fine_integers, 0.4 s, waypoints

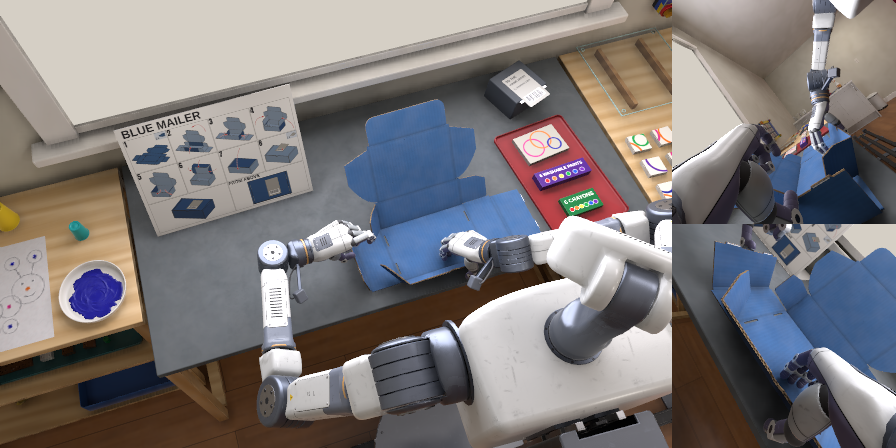R 381 -52 19, -4 0 -100, 87 50 -3, 57, tips 15 11 124, 21 83 125, 4 83 125, -12 84 121, -27 86 109. L 446 173 102, 7 -73 -68, -6 68 -73, 32, tips 16 -13 108, 16 -77 108, 6 -44 75, -10 -40 66, -21 -39 59. Base. Camera -97 370 1349, 44 -11 -89, -24 -97 0
38130,-5179,1900,-15590,-26921,344,5715,1515,1078,12446,2072,8267,12530,415,8319,12549,-1235,8357,12147,-2714,8596,10924,44641,17263,10173,-1280,28423,-12378,3202,1638,-1327,10764,1599,-7698,10769,616,-4360,7454,-955,-4030,6602,-2084,-3935,5948,0,0,0

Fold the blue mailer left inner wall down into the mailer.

38172,-5394,859,-15416,-26806,635,6643,1510,1091,12447,2053,8315,12532,419,10110,12806,-1237,8378,12147,-2708,8582,10926,45334,11448,13993,-1302,28568,-12116,2926,1581,-1649,10684,1570,-7698,10769,617,-4366,7481,-965,-4035,6615,-2137,-3877,5978,-8,21,3
